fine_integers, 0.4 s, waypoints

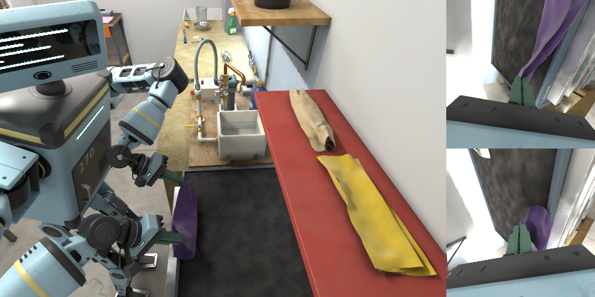R 433 -258 93, 68 32 -65, -59 -28 -76, 2. L 396 -46 91, 80 12 -58, -58 -8 -81, 2. Base. Camera 590 -599 746, -6 74 -67, 100 9 0
43341,-25758,9338,-19870,12625,-5763,172,39591,-4595,9081,-17467,15067,-7722,192,0,0,0

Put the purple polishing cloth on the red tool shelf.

43340,-25759,9599,-19774,12637,-5838,0,39634,-4542,9421,-17467,15058,-7720,43,0,0,1
